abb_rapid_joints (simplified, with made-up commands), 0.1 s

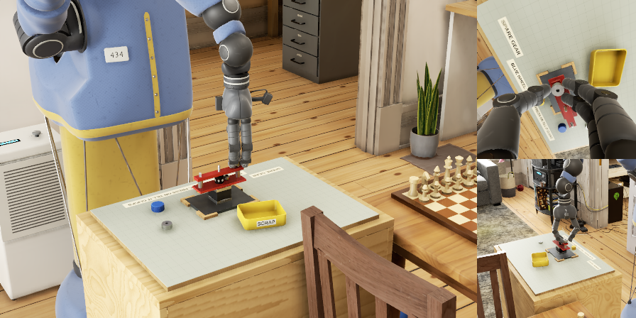R joints 139 3 -138 109 -35 34 -150, 694 50 121, 0 -1 -100, 95 -32 1, 19, tips 0 -22 177, 15 20 178, -15 20 178. Torso joints 526. Camera 2249 -754 894, -81 42 -41, 47 88 -1
MoveAbsJ [138.6,3.0,-138.0,108.8,-35.5,33.6,-150.0], v10, fine, tool0;
g_MoveTo 19.1;
Set_thumb [0.0,-21.9,176.7];
Set_index [15.2,19.7,178.2];
Set_middle [-15.2,19.9,177.9];
Set_torso [525.7];

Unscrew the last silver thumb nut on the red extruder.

MoveAbsJ [138.3,3.3,-137.5,108.7,-36.3,33.6,-149.0], v20, fine, tool0;
g_MoveTo 21.8;
Set_thumb [0.0,-23.4,176.7];
Set_index [15.2,22.1,178.2];
Set_middle [-15.2,21.8,177.9];
